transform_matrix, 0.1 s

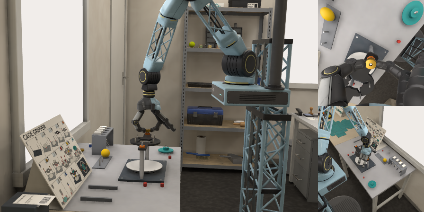R 516 78 162, 1 0 -100, -94 -35 0, 22, tips 0 -24 157, 30 126 156, 0 21 158, -30 126 155. Base. Camera 516 1873 574, -3 -99 -15, -100 2 3
matrix: 0.349 -0.937 0.007 0.516 -0.937 -0.349 -0.005 0.078 0.007 -0.005 -1.000 0.162; gripper: 0.022; thumb: 0.000 -0.024 0.157; index: 0.030 0.126 0.156; middle: 0.000 0.021 0.158; ring: -0.030 0.126 0.155
base: 0.000 0.000 0.000

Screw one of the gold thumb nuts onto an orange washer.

matrix: -0.036 -0.999 0.005 0.515 -0.999 0.036 -0.007 0.077 0.007 -0.005 -1.000 0.160; gripper: 0.008; thumb: 0.000 -0.010 0.150; middle: 0.000 -0.001 0.147
